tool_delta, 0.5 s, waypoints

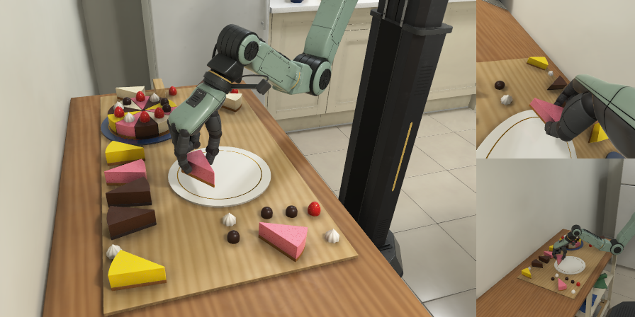R -83 482 724, 0 100 -1, -79 -1 -62, 20, tips 20 29 148, 20 83 150, 8 52 80, -13 49 72. Base. Camera 579, 1 55 84, 100 -1 0

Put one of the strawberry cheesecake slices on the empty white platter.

R405419529501499508485t500503499i500496499m500500501r500500500
